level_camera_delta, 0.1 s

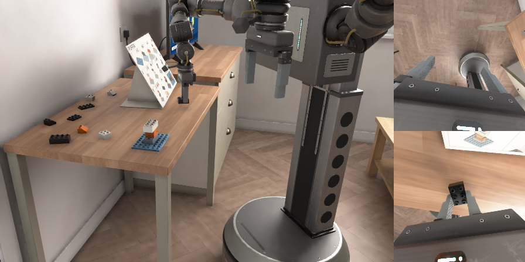R -42 472 1451, 0 100 0, -21 0 98, 30. L 154 209 751, 0 100 0, -40 0 92, 110. Base. Camera 516, 1 40 92, 100 -2 0

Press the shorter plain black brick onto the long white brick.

R500480500500494500470 L500500500 B500500500
